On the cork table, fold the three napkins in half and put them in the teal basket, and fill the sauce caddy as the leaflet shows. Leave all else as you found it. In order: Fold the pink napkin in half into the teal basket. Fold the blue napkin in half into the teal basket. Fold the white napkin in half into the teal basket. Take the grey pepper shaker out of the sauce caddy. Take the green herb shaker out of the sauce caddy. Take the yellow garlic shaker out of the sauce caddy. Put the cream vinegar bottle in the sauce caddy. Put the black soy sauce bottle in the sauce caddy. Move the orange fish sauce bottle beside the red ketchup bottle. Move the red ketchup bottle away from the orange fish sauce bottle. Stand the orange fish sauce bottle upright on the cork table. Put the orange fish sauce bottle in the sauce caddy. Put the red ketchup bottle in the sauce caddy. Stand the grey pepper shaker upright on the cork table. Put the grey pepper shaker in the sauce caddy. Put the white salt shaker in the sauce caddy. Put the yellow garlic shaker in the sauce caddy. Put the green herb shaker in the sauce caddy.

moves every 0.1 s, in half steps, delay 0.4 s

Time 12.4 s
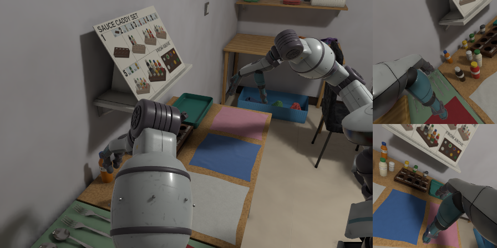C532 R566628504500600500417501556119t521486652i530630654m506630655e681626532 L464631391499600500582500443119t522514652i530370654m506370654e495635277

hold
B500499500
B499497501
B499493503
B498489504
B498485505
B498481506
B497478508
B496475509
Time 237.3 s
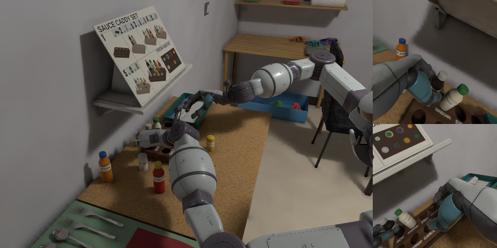C532 R508659528425557467460500591058t521518653i530597655m506597655e664619566 L463670491485559579597494523035t521472653i530417654m506415654e524660344

L500500500
hold
hold
L500500500
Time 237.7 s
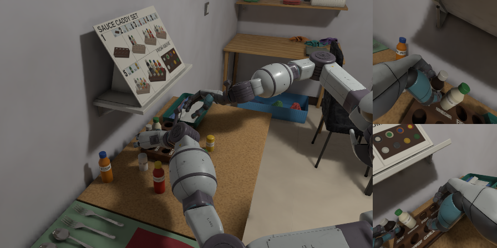C532 R508659528425557467460500591058t521518653i530597655m506597655e664619566 L463671491484559579597495523035t522472653i530418654m506415654e524661344

hold
hold
Lt501485497i500509498m500504499
Lt500497500i500502500m500501500
Lt500501500i500499500m500499500
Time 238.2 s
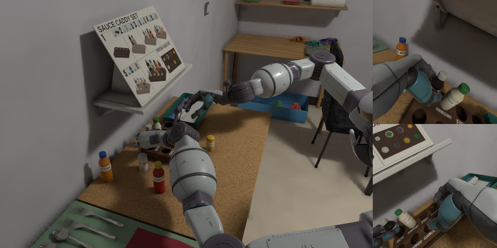C532 R508659528425557467460500591058t521518653i530597655m506597655e664619566 L463670491485559579597494523035t522472653i530418654m506415654e524661344

hold
Lt500500499i500499500m500499500
Lt500500499i500499500m500499500
Lt500503500i500496500m500496500
Lt500507501i500490500m500491500
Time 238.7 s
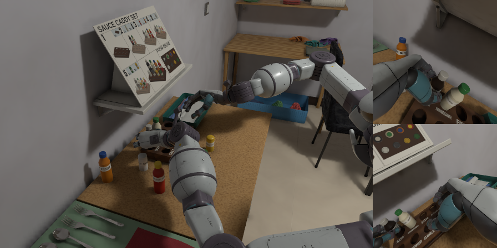C532 R508659528425557467460500591058t521518653i530597655m506597655e664619566 L463670491485559579597494523039t521475653i530416655m506414654e524661344

Lt500510501i500487500m500489500
Lt500507500
Lt500502500
hold
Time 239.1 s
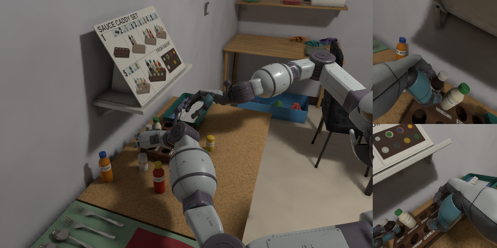C532 R508659528425557467460500591058t521518653i530597655m506597655e664619566 L463670491485559579597494523046t521477653i530412655m506410654e524661344

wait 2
Rt500498500i500502500m500502500 L501494493
L503488484
Rm500502500 L507474471
R498498496 L511462458
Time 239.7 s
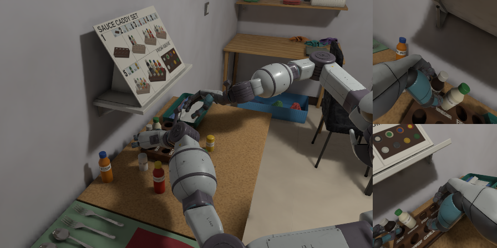C532 R508659528425557467460500591058t521518653i530597655m506597655e664619566 L463670491485559579597494523061t521483653i530402655m505402654e524661344

R497496492 L512448448e500474452
R496496486 L513442441e502470445
R493494481 L515442438e504470442
R492494474 L517448434500500500500e506474440
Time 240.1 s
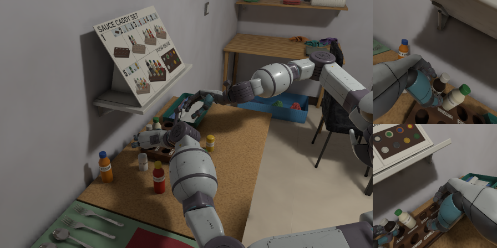C532 R508659528425557467460500591062t521517653i530599655m506599655e663619566 L464667487484559579597494523061t521483654i530402655m505402654e524660339

R485490460501502496500 L516458428499498501500e510480436
R483492447503504494500 L518468424499496501500e512484436
R478486435504506493500 L519474420497494503500e516486431
R480490433504506493500 L520478418496494502500e518486433
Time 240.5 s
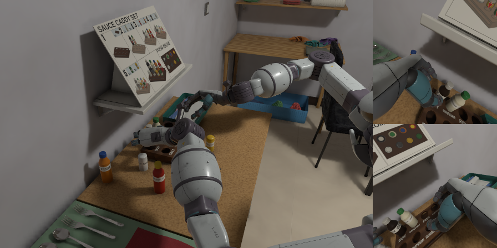C532 R507658524425557467460500591062t521517653i530599655m506599655e661618566 L467654473484559579597495524061t521483654i530402655m506402654e525654327

R478486432504504493500 L520478418496494502500e521484430
R477488433501504493500 L519478420497496503500e523484429
R471488433501506493500 L519480420497496503500e526486429
R467490432504506493500 L516484420496494502500e527488435
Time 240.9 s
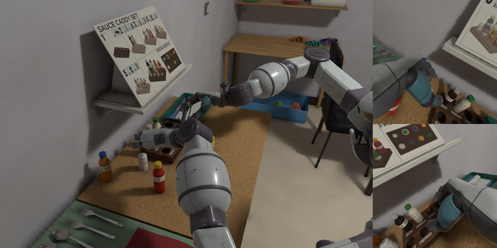C532 R504656514426560470462500593062t521517653i530599655m506599655e649613562 L471649459480560578596497527061t521483654i530402655m506402654e528651314

R461494433504506493500 L512488422494494500500e528488439
R456496433503506494500 L509492425496494499500e530488441
R450500433500508494500 L506496425496494499500e531488442
R446502432503508494500 L505500426494494497500e531490445
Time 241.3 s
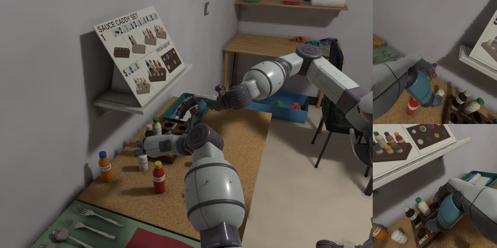C532 R498654499428565474466500594062t521517653i530599655m506599655e635607556 L475645440475561575595500532061t521483654i530402655m506402654e533648299

R443502432503508494500 L502500426494494497500e533488446
R442500433501508496500 L502500426496494496500
R442502433501508496500 L504500428497494497500
R442502433503508494500 L504500428496494499500
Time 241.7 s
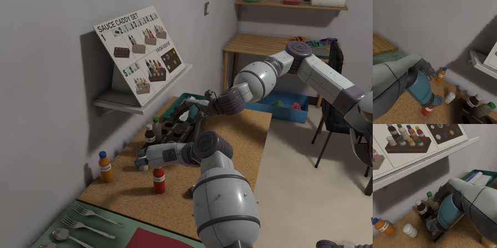C532 R490654487430568478470501595062t521517653i530599655m506599655e618602545 L476644426472563573593500536061t521483654i530402655m506402654e540646287

R442506436503506494500e426494424 L502502429494494497500
R439508442501506496500e431496424 L504502430494494497500
R437516451501506496500 L504502436496494499500
R433522458500506497500 L503504440496494499500e539488454
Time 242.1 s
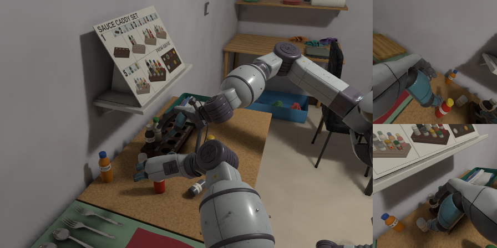C532 R477654474431571482475500597062t521517653i530599655m506599655e601600531 L477644411470565570592500540061t521483654i530402655m506402654e547645276

R429530468501506499500 L502508445497496497500
R428534475 L500508449497496497500
R427538477500504500500 L502510450
R427540480500504500500 L500508452499496499500
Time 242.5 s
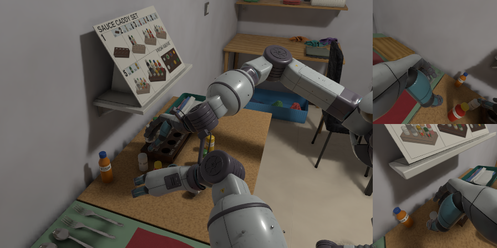C532 R463657462434574486480500598062t521517653i530599655m506599655e588601516 L478645395467568566590500544061t521483654i530402655m506402654e555643267

R433536482500504500500 L502508456499496499500
R443530486 L501506463
R460522491501502501500 L500506473497498500500
R474514496 L502504483
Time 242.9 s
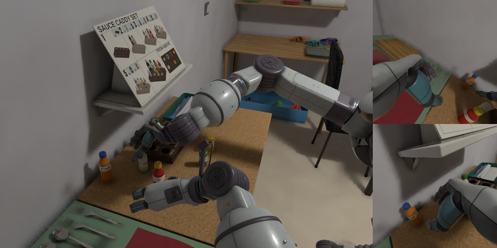C532 R450663457434574488483501599062t521517653i530599655m506599655e577608503 L478646386467569564589500546061t521483654i530402655m506402654e562642260

R487506499 L501502493
hold
hold
hold
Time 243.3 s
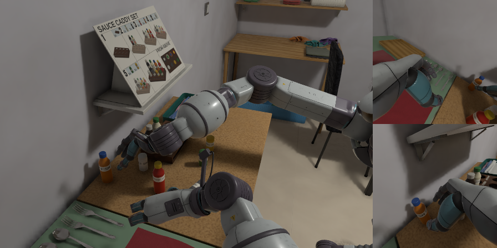C532 R439669454435575490484500599062t521517653i530599655m506599655e572613494 L478648379466570562588500548061t521483654i530402655m506402654e567641257

R497502500
R493502499
R486506498
R481510497
R474512496499502501500
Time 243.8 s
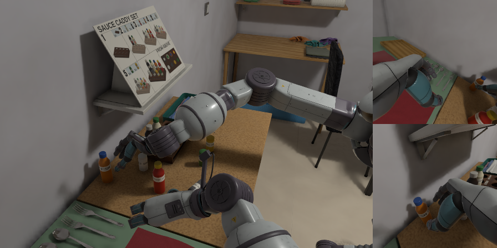C532 R438670454434575490485500599062t521517653i530599655m506599655e571614494 L478648379466570562588500548061t521483654i530402655m506402654e567641256

R471512496
R469512496
R469514496
R471512496
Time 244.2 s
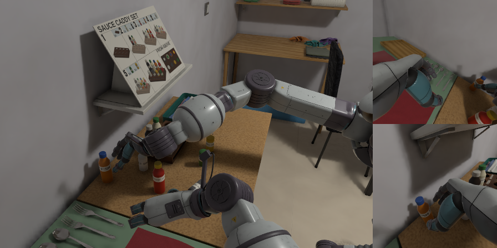C532 R434671454434574490485500599062t521517653i530599655m506599655e570616491 L478648379466570562588500548061t521483654i530402655m506402654e567641256

R477510495
R484506499
R491506498
R496502499
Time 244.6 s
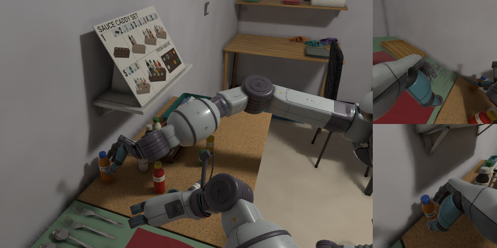C532 R428674453434574490485500599062t521517653i530599655m506599655e567620484 L478648379466570562588500548061t521483654i530402655m506402654e567641256

hold
hold
hold
Rt500504500i500496500m500496500
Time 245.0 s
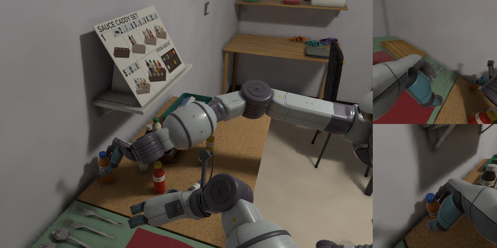C532 R425675452434574490485500599062t521517653i530599655m506599655e566622482 L478648379466570562588500548061t521483654i530402655m506402654e567641256

Rt500506500i500495500m500495500
Ri500495500m500495500
Rt500504500i500494500m500495500
Rt500504500i500494500m500495500
Ri500494500m500495500
Rt500504500i500494500m500495500
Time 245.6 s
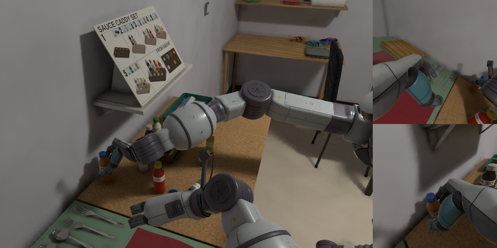C532 R425675452434574490485500599055t521520653i530595655m506595655e566622482 L478648379466570562588500548061t521483654i530402655m506402654e567641256

Rt500504500i500494500m500495500
Rt500504500i500499500m500495500
Rt500504500m500495500
Rt500502500i500496499m500499500
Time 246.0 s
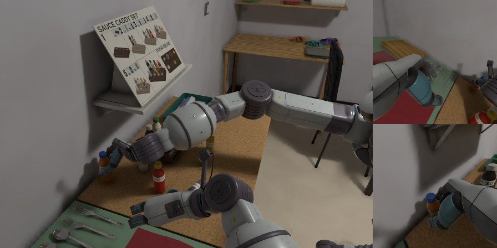C532 R425675452433574490485500599043t521525653i530588655m506589655e566622482 L478648379466570562588500548061t521483654i530402655m506402654e567641256

Rt501510498i499490498m500497498
Rt501514497i499488497m500495498
Rt501515497
Rt501515497i500489498m500494499
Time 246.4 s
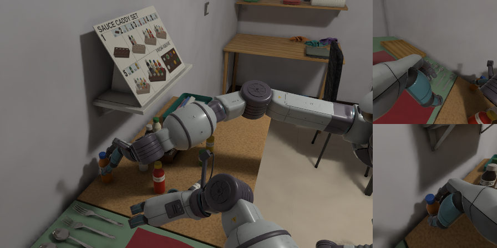C532 R425675452433574490485500599038t522527653i530587655m506585655e566622482 L478648379466570562588500548061t521483654i530402655m506402654e567641256

Rt501515497
Rt501516497
Ri500488497
Rt501517496
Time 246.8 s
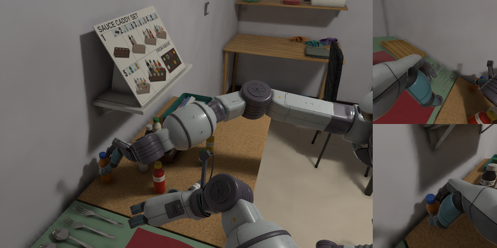C532 R425675452433574490485500599035t521529653i530584655m506585654e566622482 L478648379466570562588500548061t521483654i530402655m506402654e567641256

Rm500494498
Rt501518496i499488497
hold
Ri499487497
R500498500t502519496
R501492499i500486496
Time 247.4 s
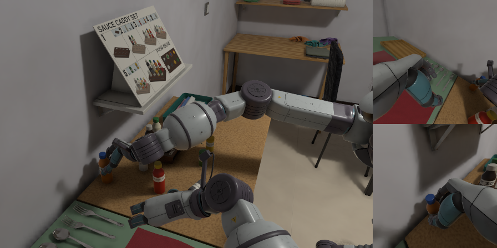C532 R425675452433574490485500599035t521529653i530584655m505584655e566622482 L478648379466570562588500548061t521483654i530402655m506402654e567641256

R506478497
R510460495t502521495i500485496m501493497
R515448492i499486496
R525444487
R536450481
R547460478499502501500
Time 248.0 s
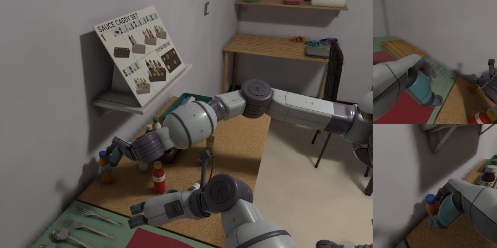C532 R427670452433574490485500599034t521529653i530583655m506584654e566619483 L478648379466570562588500548061t521483654i530402655m506402654e567641256

R554466476500502503500
R558470475500502503500e520458523
R558470477
R559474486499502501500
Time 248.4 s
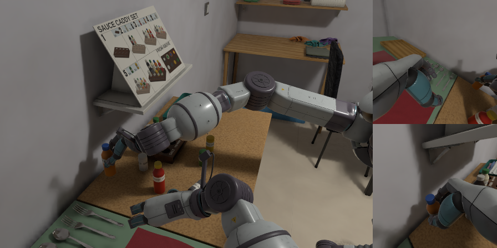C532 R433661448433573490486500599034t521529653i530583655m506584654e569612486 L478648379466570562588500548061t521483654i530402655m506402654e567641256

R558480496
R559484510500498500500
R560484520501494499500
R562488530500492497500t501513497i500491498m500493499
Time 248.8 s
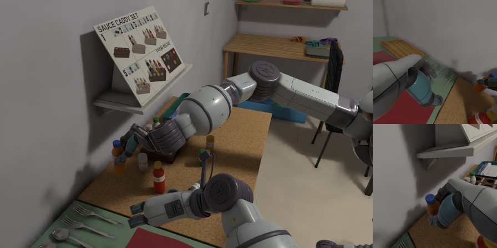C532 R445655444431572491487500599034t521529653i530583655m506584654e573604492 L478648379466570562588500548061t521483654i530402655m506402654e567641256

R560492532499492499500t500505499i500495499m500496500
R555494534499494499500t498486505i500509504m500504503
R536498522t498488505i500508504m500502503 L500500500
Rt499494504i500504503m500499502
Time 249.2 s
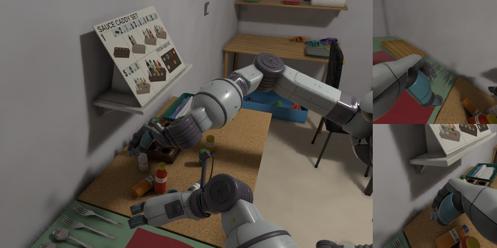C532 R457652447431572489484499599004t523549648i529569651m506577652e580600503 L478648379466570562588500548061t521483654i530402655m506402654e567641256

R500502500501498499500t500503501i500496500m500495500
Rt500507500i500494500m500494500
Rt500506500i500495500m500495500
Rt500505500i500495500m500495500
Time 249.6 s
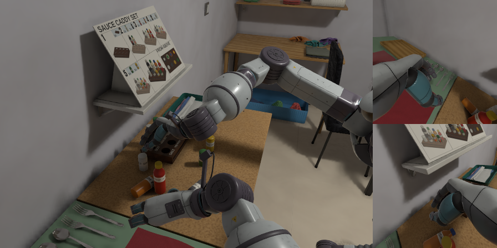C532 R465651452432572487482500598015t521540653i529574655m506577655e585598511 L478648379466570562588500548061t521483654i530402655m506402654e567641256

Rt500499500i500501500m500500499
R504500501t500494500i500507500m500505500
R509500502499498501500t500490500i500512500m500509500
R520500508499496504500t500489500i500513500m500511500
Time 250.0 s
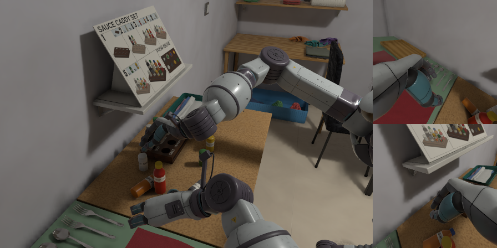C532 R465651452432572487481500598002t522547653i529568655m506570655e585598511 L478648379466570562588500548061t521483654i530402655m506402654e567641256

R529502513497494506500t500488500i500512500m500511500
R539502517499494507500t500488500i500511500m500511500
R545502519498492509500t500488500i500511500m500511500
R548502519498492509500t500488500i500511500m500511500
